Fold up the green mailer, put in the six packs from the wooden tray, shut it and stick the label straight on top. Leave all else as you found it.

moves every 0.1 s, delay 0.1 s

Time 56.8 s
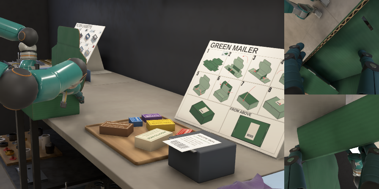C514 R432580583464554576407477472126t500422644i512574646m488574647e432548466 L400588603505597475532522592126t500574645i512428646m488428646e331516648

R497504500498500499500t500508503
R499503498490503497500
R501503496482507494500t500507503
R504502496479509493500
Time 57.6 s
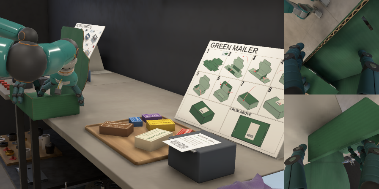C514 R434581580480580557402479495125t500431648i512576646m488571648e437534472 L400588603505597475532522592126t500574645i512428646m488427647e331516648

R499501499496503499500t500519503i500479505m500485503
R499501500497503499500t500515501i500480504m500487502e501492503
R498501500497502499500t500514500i500482503m500490501
R497501500496501499500t500509499i500487501m500495499
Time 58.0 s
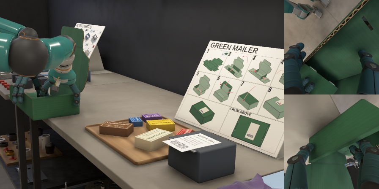C514 R433581580484583553402480501092t500448651i512562650m488553651e437531474 L400588603505597475532522592126t500574645i512428646m488429647e331516648

R497501501496501499500t500503498i500492500m500501498
R497501501497501499500t500499498i500495499m500504498
R497500500497502499500t500496497i500498498m500505497
R498500500496502499500
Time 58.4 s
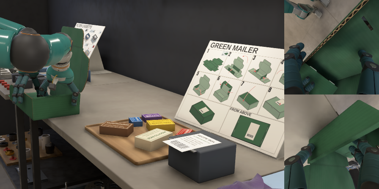C514 R432581579486586549402481505088t500449648i512556649m488552650e438529476 L400588603505597475532522592126t500574645i512428646m488429647e331516648

R498501500496502499500t500500498i500497498m500500498 Lm500502501
R498501499496502500500t500504499i500495499m500497499
R498501499496502500500t500506500i500494500m500495500
R499501500496503500500t500507500i500493500m500494500
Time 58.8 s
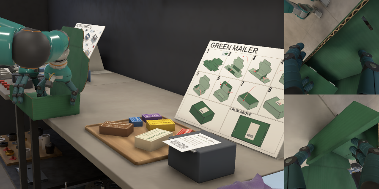C514 R431580579488589544402482510086t500449646i512553647m488551647e438527478 L400588603505597475532522592126t500574645i512428646m488428646e331516648

R500501500495503500500t500507500i500492500m500494500
R500501501495503500500t500507499i500491500m500494499
R500501501495503501500t500507499i500490500m500494499
R501501501495503501500t500503500i500493500m500498500
